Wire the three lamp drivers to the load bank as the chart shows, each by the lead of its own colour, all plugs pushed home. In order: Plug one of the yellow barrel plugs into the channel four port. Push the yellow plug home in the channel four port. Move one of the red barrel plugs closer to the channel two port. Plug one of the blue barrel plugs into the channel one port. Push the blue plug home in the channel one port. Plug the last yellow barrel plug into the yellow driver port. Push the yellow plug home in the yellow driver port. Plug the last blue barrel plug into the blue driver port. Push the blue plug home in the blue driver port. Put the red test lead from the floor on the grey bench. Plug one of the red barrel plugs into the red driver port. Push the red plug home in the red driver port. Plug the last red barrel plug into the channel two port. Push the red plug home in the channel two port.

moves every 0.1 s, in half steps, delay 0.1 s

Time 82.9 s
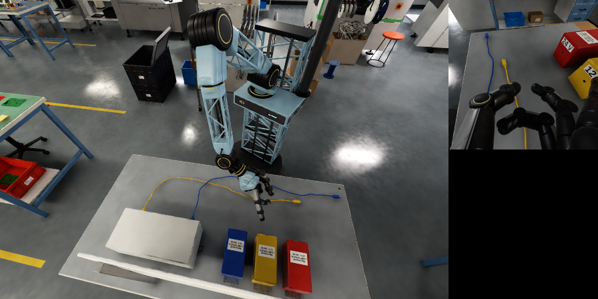C551 R555708350574562474467500406020t500483676i530626656m500526678r470475619e489560416

R612520508503460505500
R613526510502464504500
R599530508500476503500
R580532506500486503500e532528461
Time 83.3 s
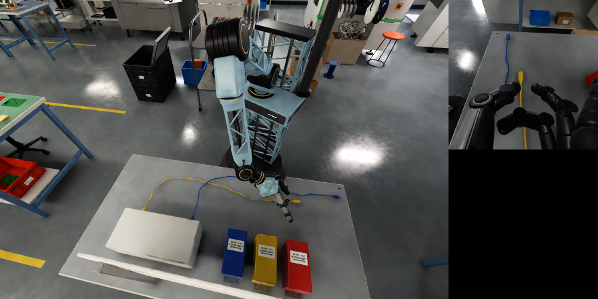C551 R574713352576564490487500401020t500483676i530626656m500526678r470475619e502564405

R556528504e514526473
R537524502e505522481
R519516502e499514489
R507510501e498510493
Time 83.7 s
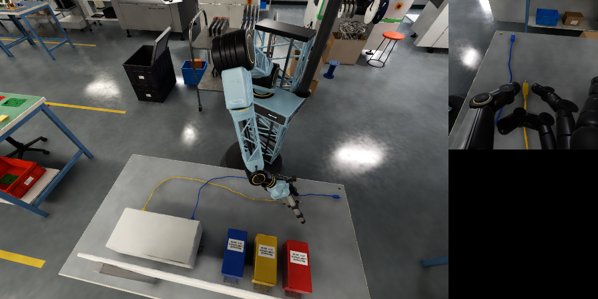C551 R583718352576565492489501401020t500483676i530626656m500526678r470475619e504569400

R503504500e497504497
Re498502499
hold
hold
